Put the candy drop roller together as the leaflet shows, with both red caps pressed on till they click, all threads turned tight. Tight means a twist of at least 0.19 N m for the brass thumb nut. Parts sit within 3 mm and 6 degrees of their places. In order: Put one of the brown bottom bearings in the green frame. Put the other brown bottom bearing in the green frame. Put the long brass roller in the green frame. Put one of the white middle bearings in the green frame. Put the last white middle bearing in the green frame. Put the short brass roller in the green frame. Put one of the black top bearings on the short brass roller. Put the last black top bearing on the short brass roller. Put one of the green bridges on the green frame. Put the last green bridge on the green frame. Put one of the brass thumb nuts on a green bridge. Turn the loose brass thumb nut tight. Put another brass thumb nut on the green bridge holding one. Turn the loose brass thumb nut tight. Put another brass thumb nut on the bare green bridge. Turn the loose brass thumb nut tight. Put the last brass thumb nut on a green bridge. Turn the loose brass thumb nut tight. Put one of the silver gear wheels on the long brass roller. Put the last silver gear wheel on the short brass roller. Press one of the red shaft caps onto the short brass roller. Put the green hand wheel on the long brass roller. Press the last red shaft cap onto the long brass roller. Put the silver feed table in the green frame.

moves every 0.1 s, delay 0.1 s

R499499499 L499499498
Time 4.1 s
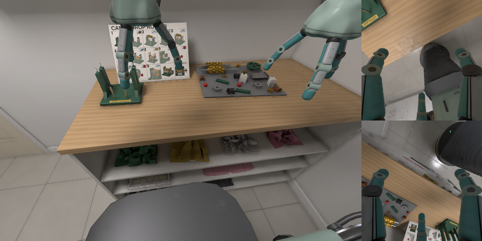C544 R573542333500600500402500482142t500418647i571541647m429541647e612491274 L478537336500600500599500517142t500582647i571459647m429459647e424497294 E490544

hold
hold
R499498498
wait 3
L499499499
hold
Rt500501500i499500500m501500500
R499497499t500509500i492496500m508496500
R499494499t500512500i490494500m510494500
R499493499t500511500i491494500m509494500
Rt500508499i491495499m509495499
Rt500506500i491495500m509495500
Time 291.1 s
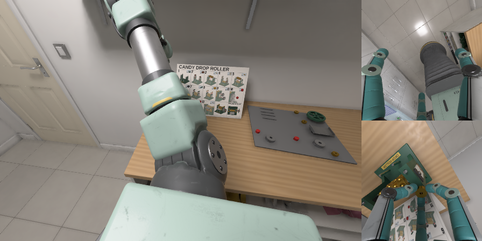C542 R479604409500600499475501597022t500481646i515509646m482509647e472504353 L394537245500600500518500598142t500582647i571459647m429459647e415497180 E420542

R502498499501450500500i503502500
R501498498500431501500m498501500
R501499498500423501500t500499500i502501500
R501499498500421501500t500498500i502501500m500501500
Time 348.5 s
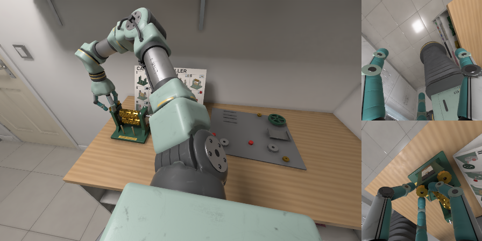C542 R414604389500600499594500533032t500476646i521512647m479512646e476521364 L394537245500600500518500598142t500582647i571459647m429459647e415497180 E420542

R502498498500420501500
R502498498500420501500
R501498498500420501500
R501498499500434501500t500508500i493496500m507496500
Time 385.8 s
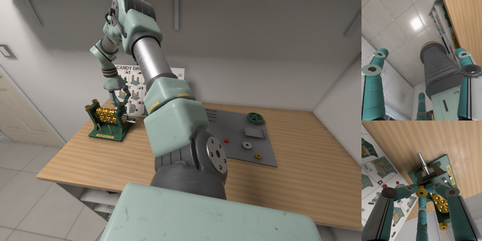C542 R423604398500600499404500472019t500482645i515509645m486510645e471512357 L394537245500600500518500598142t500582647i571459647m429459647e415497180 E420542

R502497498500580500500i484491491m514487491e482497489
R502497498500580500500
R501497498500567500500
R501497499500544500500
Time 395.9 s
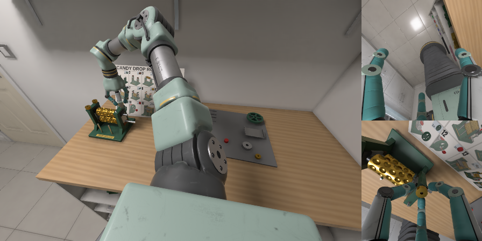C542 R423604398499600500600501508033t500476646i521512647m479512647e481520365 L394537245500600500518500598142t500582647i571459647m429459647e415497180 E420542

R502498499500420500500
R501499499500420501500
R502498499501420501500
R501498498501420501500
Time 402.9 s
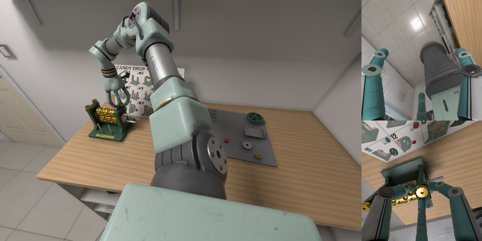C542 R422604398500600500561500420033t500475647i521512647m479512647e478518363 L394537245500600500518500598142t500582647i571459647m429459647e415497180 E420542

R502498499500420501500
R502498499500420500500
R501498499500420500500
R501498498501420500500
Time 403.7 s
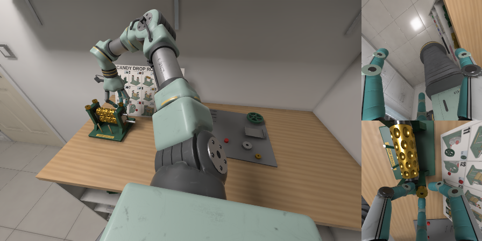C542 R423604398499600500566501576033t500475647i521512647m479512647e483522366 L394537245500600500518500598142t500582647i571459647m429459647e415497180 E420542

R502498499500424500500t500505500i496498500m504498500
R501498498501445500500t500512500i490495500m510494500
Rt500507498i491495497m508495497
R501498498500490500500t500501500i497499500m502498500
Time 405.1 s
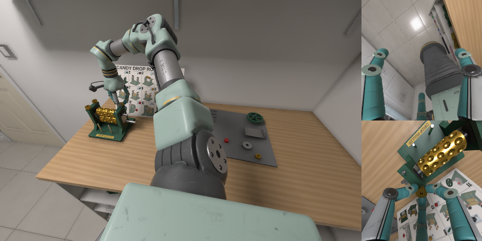C542 R423604398499600499487501599018t500483647i514509646m486510646e484524367 L394537245500600500518500598142t500582647i571459647m429459647e415497180 E420542

R501497498500570500500t500524487i475483481m526482481
R501497498501574500500t500520489i479485485m522484485
R501497498500576500500t500523487i476483482m525483482e495498498
R501498498500576500500t500525486i473482480m528481479
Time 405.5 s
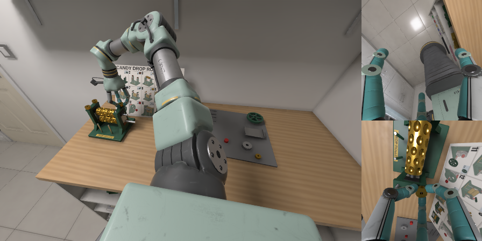C542 R423604398499600500557501582018t500483647i514509646m485510646e483522366 L394537245500600500518500598142t500582647i571459647m429459647e415497180 E420542

R501498498500576500500t500526485i472481478m529480477
R501498498500576500500
R500497498500576500500
R500497498500576500500
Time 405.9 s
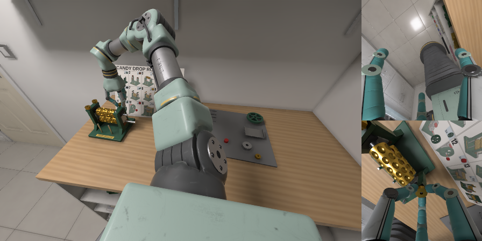C542 R423605398499600500599501512018t500483647i514509646m486510646e482521366 L394537245500600500518500598142t500582647i571459647m429459647e415497180 E420542

R500497498500576499500
R500497498500576499500
R500497498500576499500e489498495
R500497499500572500500
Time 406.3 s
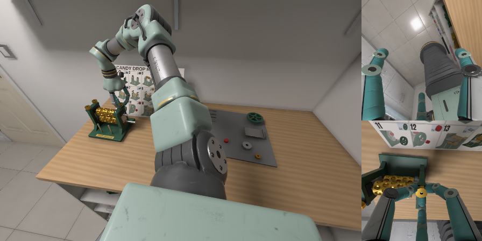C542 R423605398500600500575500434018t500483647i514509646m486510646e479519364 L394537245500600500518500598142t500582647i571459647m429459647e415497180 E420542

R500497499500563500500
R500497499500554500500
R500497499500548500500
R500497499500547500500
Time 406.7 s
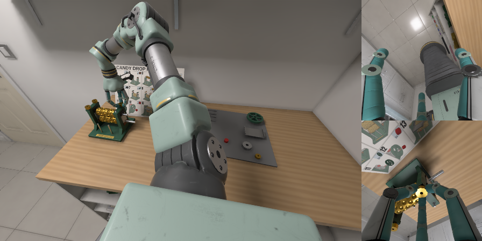C542 R423605398501600499515499401018t500483647i514509646m486509646e478518363 L394537245500600500518500598142t500582647i571459647m429459647e415497180 E420542

R500497499500546500500
R500497499500546500500i472480478m527479478
R500497499500546500500
R501497499500546500500
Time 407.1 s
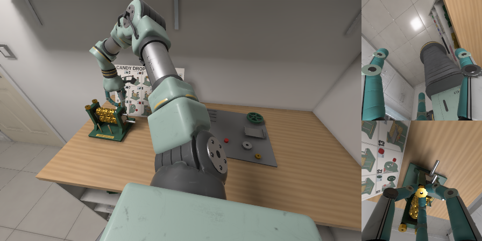C542 R423605398501600499464499407018t500483647i514508646m486509646e476516362 L394537245500600500518500598142t500582647i571459647m429459647e415497180 E420542

R501497499500546500500
R501497499500546500500
R501497499500547500500
R501497499500547500500t500524486i474482480m524480481
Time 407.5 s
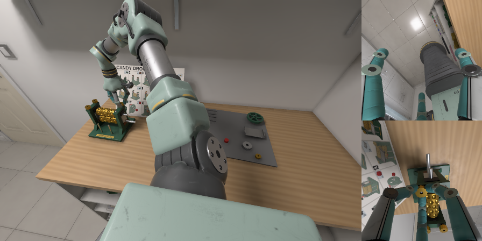C542 R423605398500600498423499436018t500483647i515508646m486509646e474515360 L394537245500600500518500598142t500582647i571459647m429459647e415497180 E420542

R501497499500547500500t500526484i472481477m527479478
R501497499500546500500t500524486i474483481m524480481
R501497499500546500500t500520490i479486486m518483487
R502497498500546500500t500522488i476486484m520481485
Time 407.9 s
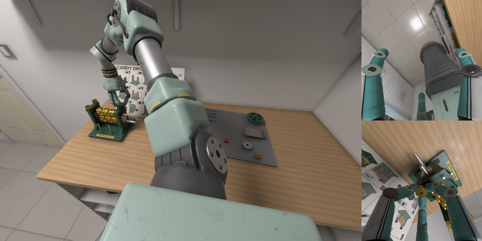C542 R423605398500600498402500483018t500482647i515507646m487509646e472513358 L394537245500600500518500598142t500582647i571459647m429459647e415497180 E420542

R502497498500546500500t500525486i473485481m522479482e490499495
R501497498500546500500t500528484i469484478m524477479
R501497498500547500500t500527484m524476479
R501497497500542500500i468485477m523475479
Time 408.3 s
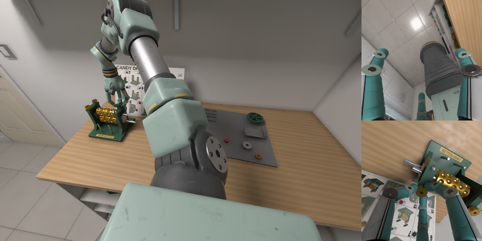C542 R423605398500600498405500533018t500482647i517505646m488511646e469512356 L394537245500600500518500598142t500582647i571459647m429459647e415497180 E420542

R501497497500533500500i467487477m522474479
R500497496500524500500m521475480
R499497496500518500500i463489476m523483482
R500498498500497500500
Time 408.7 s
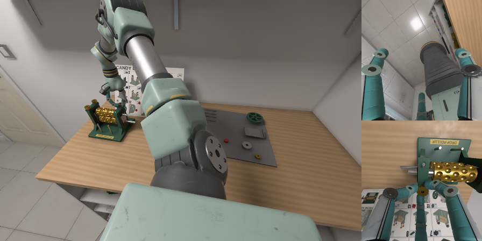C542 R423605398499600499423500564018t500483646i520503647m487504645e466510354 L394537245500600500518500598142t500582647i571459647m429459647e415497180 E420542

Ri463490476
R500498498
hold
Rt501526485i463490476m524485482
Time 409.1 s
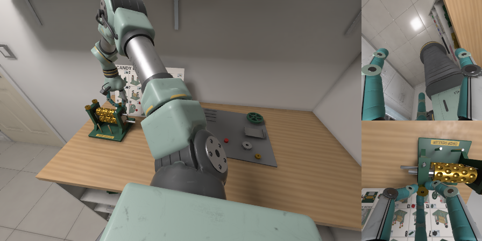C542 R423605399500600499420500560018t500483646i519505647m486504645e466511354 L394537245500600500518500598142t500582647i571459647m429459647e415497180 E420542

R501498499
Rt501526484i463490475m524486482
Rt501525485
hold
Rt501521489i468489481m520489487
Rt500508497i487496495m508495496
Rt500499500i500501500m499500500
Rt500498500i501501500m498501500
Rt500497499i502502500m497501500
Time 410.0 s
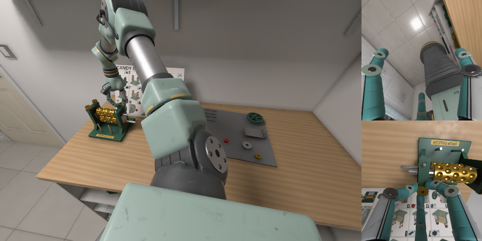C542 R423604399499600498420500560021t500482647i521505648m486505646e467511355 L394537245500600500518500598142t500582647i571459647m429459647e415497181 E420542

R501499498t500497499i502502500m497502500
Rt500493499i504506499m493506500
Rt500493500i502505499m494506501
Rt500496501i500504500m495505501
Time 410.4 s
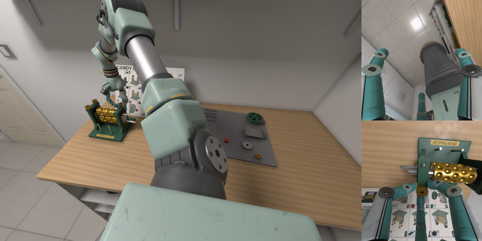C542 R423605399499600498420500560031t500476646i524509647m481508646e467511354 L394537245500600500518500598142t500582647i571459647m429459647e415497180 E420542

Ri499502500m498503501
Rt500501500
R501493498i499501500
R501487498
R501480498
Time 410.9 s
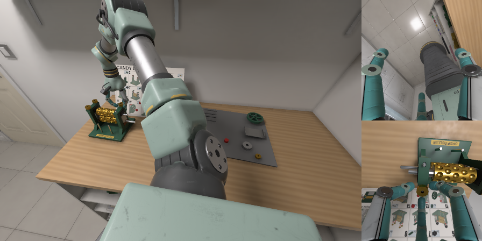C542 R423605399499600498420501560036t500474646i523512647m478512647e467511354 L394537245500600500518500598142t500582647i571459647m429459647e415497180 E420542

R501477498t500499500i501501500m499501500
R501475499
R501476499
R501481499
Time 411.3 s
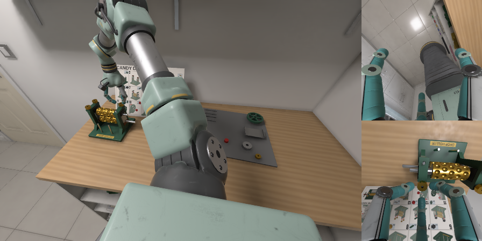C542 R423598399499600499420500560037t500474646i523513647m477513647e468508353 L394537245500600500518500598142t500582647i571459647m429459647e415497180 E420542

hold
hold
hold
hold
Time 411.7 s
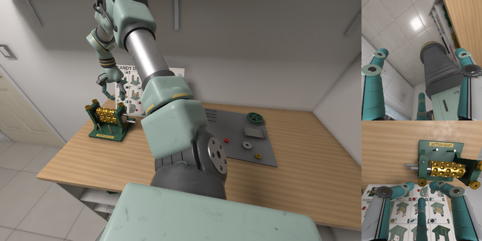C542 R423594399499600498420501560038t500473646i524514647m477513647e468506352 L394537245500600500518500598142t500582647i571459647m429459647e415497180 E420542

hold
hold
R502499498
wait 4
B496501500
B488502500
B477503500
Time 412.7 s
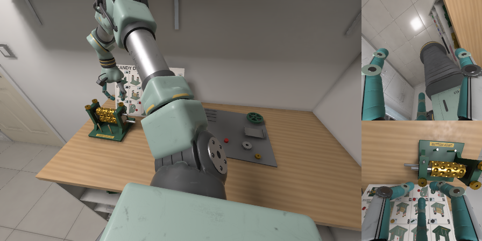C542 R424595399500600498420501560038t500473646i524514647m477513647e469506352 L394537245501600500518500598142t500582647i571459647m429459647e416497180 E420542

B466504500
B456506500
B448508499
B441509499
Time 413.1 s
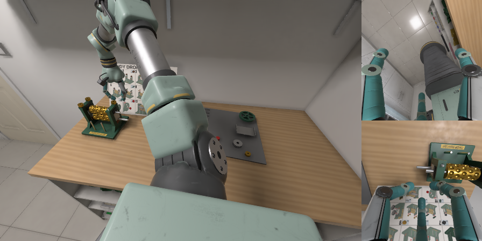C542 R425594398500600498420501560038t500473646i524514647m477513647e468505352 L395537245500600500518500598142t500582647i571459647m429459647e414497180 E420542

B435509499
B431510500
B428511500
B426511499
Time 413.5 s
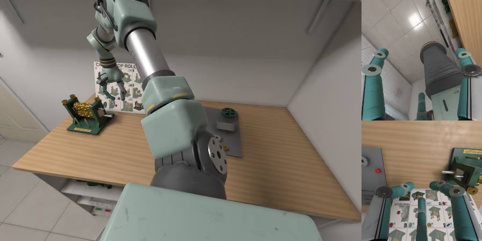C542 R424594399500600498420501560038t500473646i524514647m477513647e466506353 L394537245500600500518500598142t500582647i571459647m429459647e412497181 E420542

B425510499
B427510499
B430510500
B434510499
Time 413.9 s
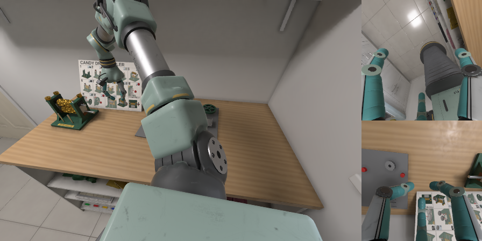C542 R423594399499600499420500560038t500473646i524514647m477513647e468506352 L394537246500600500518500598142t500582647i571459647m429459647e414497181 E420542

B440509499
B448508499
B456506500
B465505500
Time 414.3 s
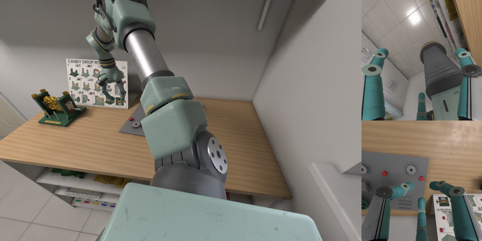C542 R423594399499600499420500560038t500473646i524514647m477513647e465506353 L393537246500600500518500598142t500582647i571459647m429459647e412497182 E420542

B475503500
B486502500
hold
hold
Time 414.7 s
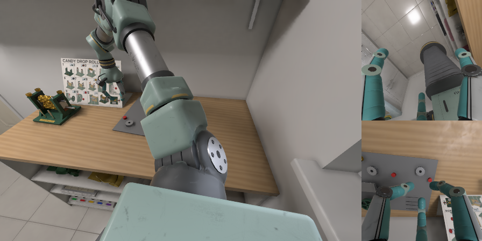C542 R422594399499600499420500560038t500473646i524514647m477513647e466507353 L393537246500600500517500598142t500582647i571459647m429459647e413497181 E420542

hold
hold
hold
hold
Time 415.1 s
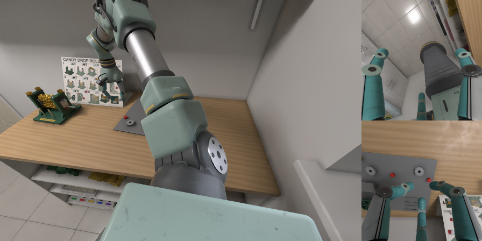C542 R424595399500600498420501560038t500473646i524514647m477513647e469506352 L394537245501600500518500598142t500582647i571459647m429459647e416497180 E420542

hold
hold
hold
hold
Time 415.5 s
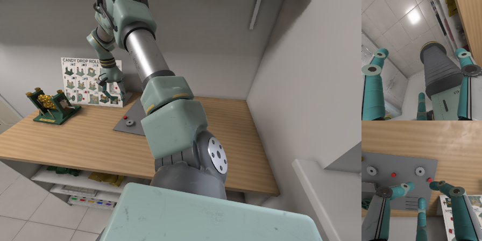C542 R423594399499600498420500560038t500473646i524514647m477513647e468506352 L394537245500600500518500598142t500582647i571459647m429459647e415497180 E420542

hold
hold
hold
R502498499
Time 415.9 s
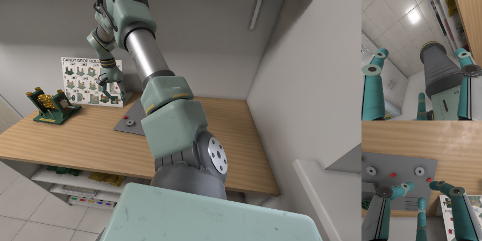C542 R424594399500600498420501560038t500473646i524514647m477513647e469506352 L394537245500600500518500598142t500582647i571459647m429459647e415497180 E420542

R507499501501499499500
R517499505502496498500
R532500510504492496500
R548500514505488494500
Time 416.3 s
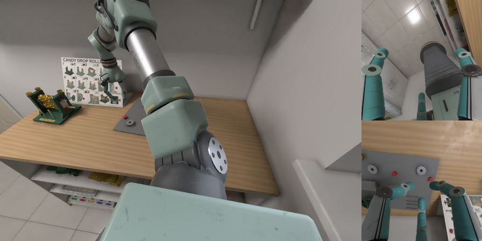C542 R426595400501600500419501558038t500473646i524514647m477513647e469506352 L394537245500600500518500598142t500582647i571459647m429459647e416497180 E420542

R562502516506484492500e530490506
R574505515506480491500e538490508
R582510511505475490500e545491509
R586516505503471490500e549492508
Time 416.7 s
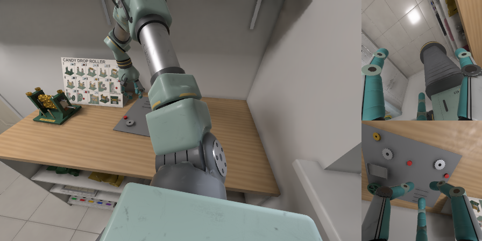C542 R446596406508599507410504543038t500473646i524514647m477513647e479502354 L394537245500600500518500598142t500582647i571459647m429459647e415497180 E420542

R586523496500467490500e552496508
R581528487497464492500e553499508
R573534476495461494500e553504508
R561538466493460497500e552508508
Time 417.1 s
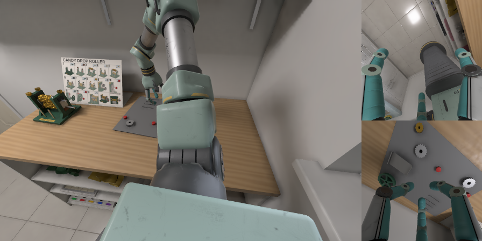C542 R472604405514598511401513508038t500473646i524514647m477513647e496499356 L394537245500600500518500598142t500582647i571459647m429459647e415497180 E420542

R549540458492460499500e549512507
R536539452491461502500e544515507
R524535450491464504500e539516506
R515530451491467506500e533516506
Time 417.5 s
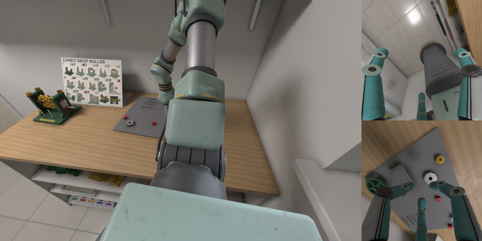C542 R488617392510599508408512463038t500473646i524514647m477513647e513501358 L394537245500600500518500598142t500582647i571459647m429459647e415497180 E420542

R508523456492472506500e526515505
R504517463493478506500e520513504
R501511474496485505500e513510503
R500505484
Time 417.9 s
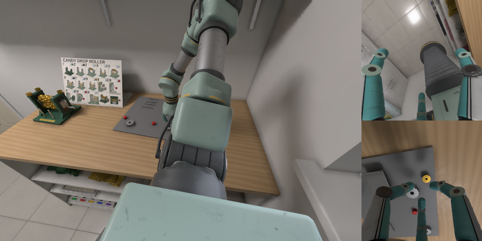C542 R490625379502600501423502436038t500473646i524514647m477513647e522506359 L393537245500600500518500598142t500582647i571459647m429459647e415497181 E420542

R500501493499497501500
R501499497
hold
hold
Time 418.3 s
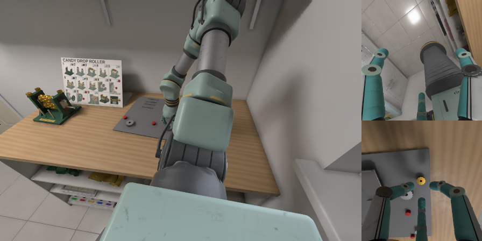C542 R490626376500600500426500432038t500473646i524514647m477513647e524507360 L393537245500600500518500598142t500582647i571459647m429459647e415497181 E420542

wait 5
R501500499
R501509499
R502519499
R502527499
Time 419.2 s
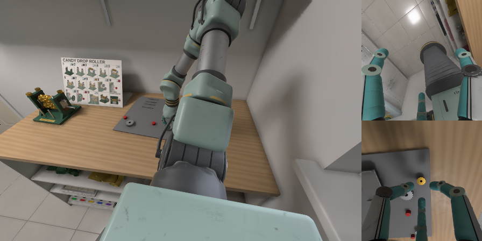C542 R490626376500600500426500433038t500473646i524514647m477513647e524507360 L394537245500600500518500598142t500582647i571459647m429459647e415497181 E420542

R502528499
R501526499
R501522499
R501514498
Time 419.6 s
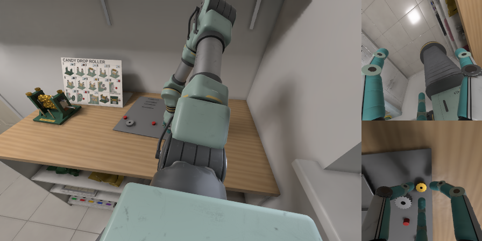C542 R490635376500600500426500433038t500473646i524514647m477513647e521514364 L394537246500600500518500598142t500582647i571459647m429459647e415497181 E420542

R501507498
hold
Rt500504500i496498500m504498500
Rt500512500i489494500m511494500
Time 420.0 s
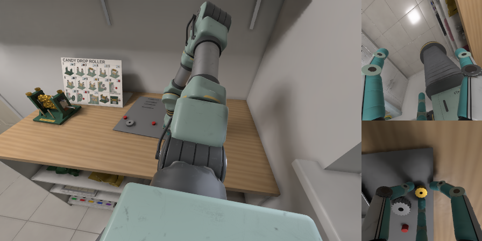C542 R490640376500600500426500433038t500473646i524514647m477513647e520517366 L394537245500600500518500598142t500582647i571459647m429459647e415497180 E420542

Ri489494500
Rt500504500i495497499m502499499
Rt500501498i495497497m504498497
Rt500503497i493496495m507496495
